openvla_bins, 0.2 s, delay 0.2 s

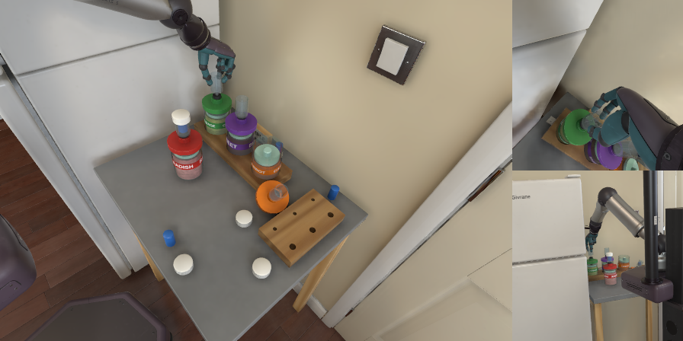R -112 -257 792, -6 67 74, 69 -51 51, 23, tips 16 26 124, 25 66 125, 0 63 124, -10 43 56, -22 42 51. Camera 630, 7 -67 -74

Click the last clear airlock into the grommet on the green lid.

127 133 133 128 128 128 21 128 128 128 128 127 127 128 129 129 128 128 128 128 128 128
